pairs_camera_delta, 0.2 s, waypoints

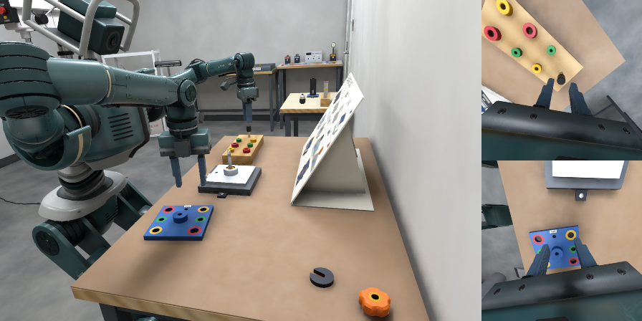R -119 48 737, 7 93 37, 100 -5 -5, 48. L 27 -161 1179, 7 93 36, -25 -34 91, 30. Base. Camera 395, -7 -93 -37

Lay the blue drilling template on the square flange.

R: position x=-20 y=+32 z=-30 rotation rx=+0.0 ry=-0.9 rz=+0.1 | L: position x=+0 y=+0 z=+0 rotation rx=+0.1 ry=+0.0 rz=+0.0 | base forward=+0 left=+0 turn_left=+0.0
